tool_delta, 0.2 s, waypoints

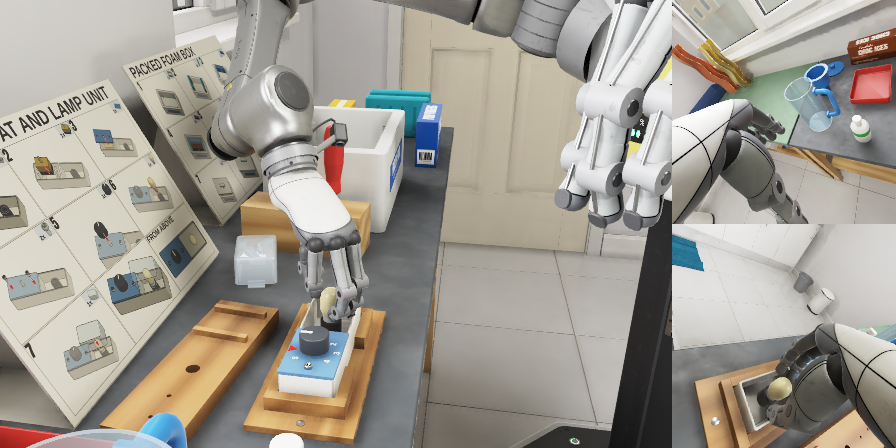R -7 377 704, 0 100 0, 48 0 -88, 39, tips 14 23 134, 26 79 135, 7 78 135, -11 44 67. L 168 103 334, 0 100 0, 82 0 57, 104, tips 9 10 133, 25 -112 135, 6 -113 135, -11 -113 131. Base. Camera 443, 0 38 93, 100 0 0

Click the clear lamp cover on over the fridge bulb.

R500500500500500500499t500501501i499499501m500500500r500500504 L500500500500500500500 B500500500
